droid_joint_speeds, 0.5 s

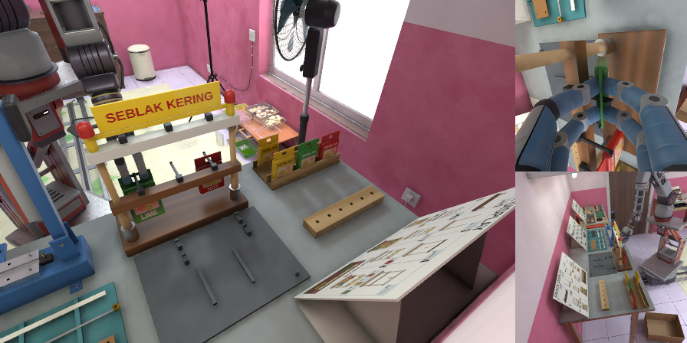R joints 6 39 136 -146 26 -5, 661 -109 160, 42 -29 -86, -70 50 -51, 0, tips 18 -7 146, 18 7 147, -18 8 146, -18 -6 146. Torso joints 561. Base. Camera 1113 -426 572, -32 70 -64, 90 43 1

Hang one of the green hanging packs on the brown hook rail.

[-0.01, 0.05, 0.03, -0.10, 0.20, 0.10, 0.96, 0.000, -0.014, 0.003, 0.000, 0.018, 0.004, 0.000, 0.016, 0.004, 0.000, -0.016, 0.004, 0.000, 0.000, 0.000, 0.000]
